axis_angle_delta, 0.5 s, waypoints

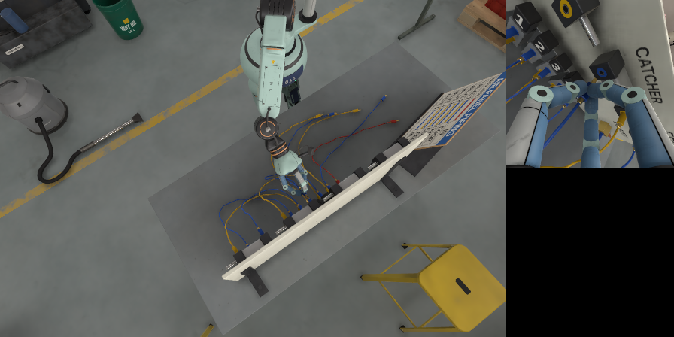R 634 -362 1100, 80 2 -59, 32 -86 39, 5, tips 0 -12 145, 5 2 142, -11 9 146. Base. Camera 835 -601 2083, -35 14 -93, 55 83 -8

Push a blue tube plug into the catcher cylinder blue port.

position: 0.4 0.0 -0.1; rotation: 0.16 0.08 -0.98 0.5; gripper: 0.0; thumb: 0.0 0.2 -0.1; index: 0.4 0.2 0.3; middle: 0.1 -0.4 -0.1
